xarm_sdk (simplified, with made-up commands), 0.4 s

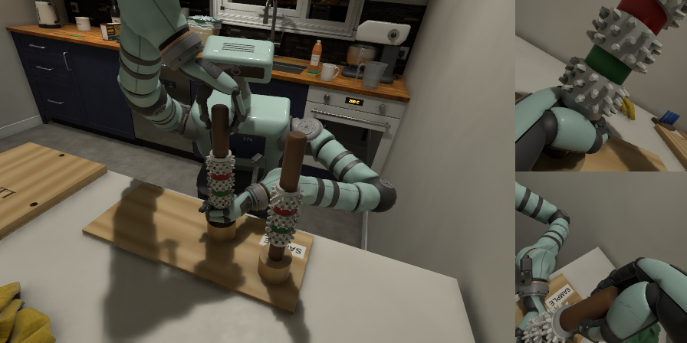R 577 17 1160, -4 1 -100, 9 100 1, 27, tips 13 19 105, 18 58 106, 3 59 105. L 567 -28 956, 0 -99 -16, -100 0 0, 0, tips 19 -52 89, 19 -33 64, 5 -27 62. Base. Camera 1020 103 1360, -84 -2 -54, -8 99 8
right.set_servo_cartesian([576.7, 17.5, 1160.1, 179.4, -2.4, 174.9])
right.set_gripper_position(286)
right.move_thumb(12.6, 18.8, 104.5)
right.move_index(17.9, 58.4, 105.6)
right.move_middle(3.1, 58.5, 105.3)
left.set_servo_cartesian([567.0, -27.9, 955.8, 180.0, -80.6, -90.0])
left.set_gripper_position(0)
left.move_thumb(18.8, -51.7, 89.2)
left.move_index(19.5, -32.7, 63.9)
left.move_middle(5.0, -26.6, 62.2)
base.move(0.0, 0.0, 0.0)

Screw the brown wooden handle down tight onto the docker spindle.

right.set_servo_cartesian([576.8, 17.7, 1160.3, 179.5, -2.4, 173.9])
right.set_gripper_position(92)
right.move_thumb(14.6, 37.6, 99.7)
right.move_index(16.8, 46.1, 102.3)
right.move_middle(3.1, 53.1, 103.4)
left.set_servo_cartesian([567.1, -27.2, 956.0, 180.2, -80.1, -90.4])
left.move_thumb(22.5, -70.2, 71.9)
left.move_index(18.4, -29.9, 61.6)
left.move_middle(5.2, -27.1, 59.8)
